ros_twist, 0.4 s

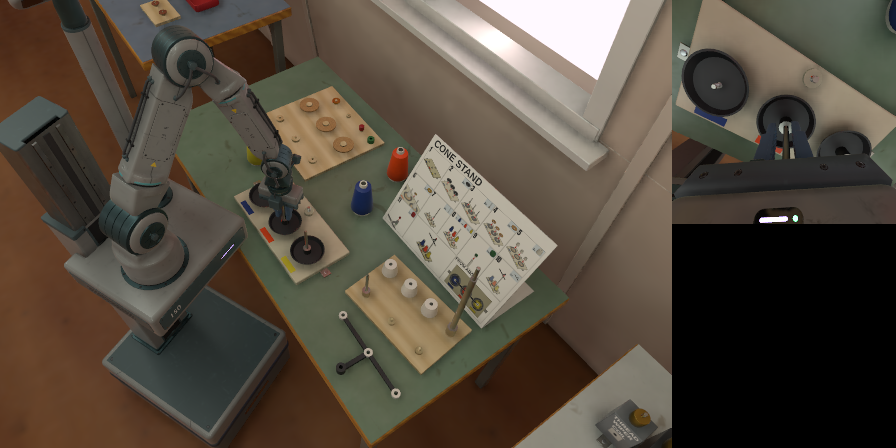R 209 328 66, -1 1 -100, 98 19 -1, 21. Base. Camera 787 -327 1236, -30 49 -82, 85 52 0

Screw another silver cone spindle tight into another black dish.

twist: {linear: {x: 0.001, y: -0.001, z: 0.002}, angular: {x: 0.02, y: -0.03, z: 1.76}}
gripper: {position: 0.021}
cmd_vel: {linear: {x: 0.000, y: 0.000}, angular: {z: -0.002}}
